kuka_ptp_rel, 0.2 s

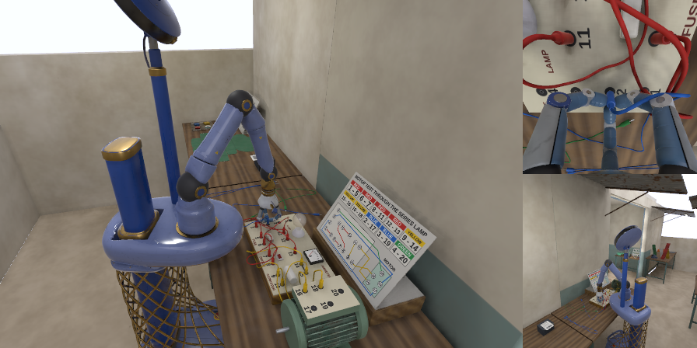R joints -45 34 -9 131 18 15 -148, 325 203 68, 0 -1 -100, -98 19 0, 6, tips 0 -13 133, 10 10 133, -6 4 130. Torso joints 585. Base. Camera 338 -886 909, -4 88 -48, 100 4 1

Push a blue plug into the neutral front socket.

GRIP(0.0)
